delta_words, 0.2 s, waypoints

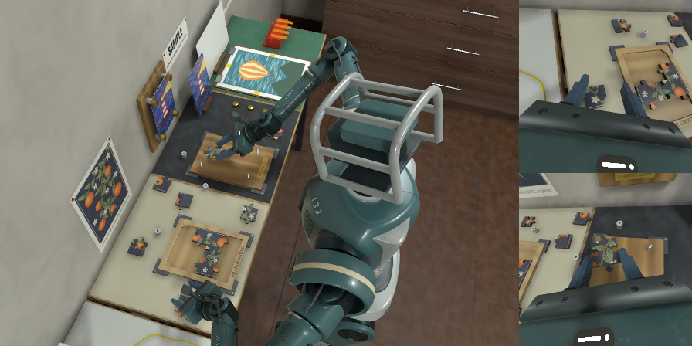R -109 1298 981, -78 63 -5, -5 1 100, 48. L -191 1327 491, -59 64 49, 63 0 77, 58. Base. Camera 1391, 1 83 56, 100 -2 0

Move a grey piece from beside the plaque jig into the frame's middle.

R left 7 up 3 near 55 cw 3 close 8 L left 5 up 6 near 18 cw 2 B500500500
